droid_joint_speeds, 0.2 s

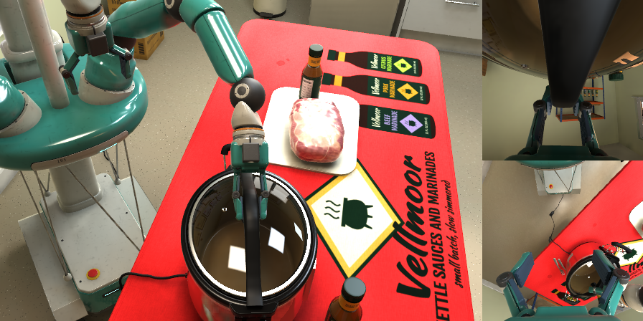R joints -42 35 62 -15 97 42, 437 33 407, 0 0 -100, 0 100 0, 96. L joints 4 45 68 33 25 113, 766 182 257, 71 -40 -57, 49 87 0, 30. Torso joints 502. Camera 1233 -159 970, -59 40 -70, 53 85 3

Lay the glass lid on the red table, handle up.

[-0.01, -0.04, 0.06, 0.00, -0.02, 0.01, 0.00, -0.02, -0.13, -0.13, -0.28, 0.20, 0.32, 1.00, 0.001]
